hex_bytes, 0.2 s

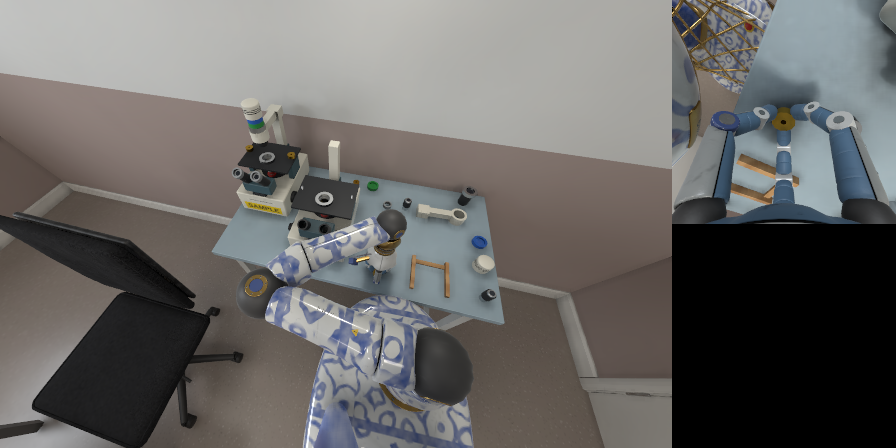R 135 699 284, 1 100 -8, 24 8 97, 20, tips 0 -17 146, 15 8 145, -17 9 146. Base. Camera 717, 0 83 56, 100 0 0

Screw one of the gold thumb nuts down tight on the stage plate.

800800800800800800F73800800800801807810800800800800800800
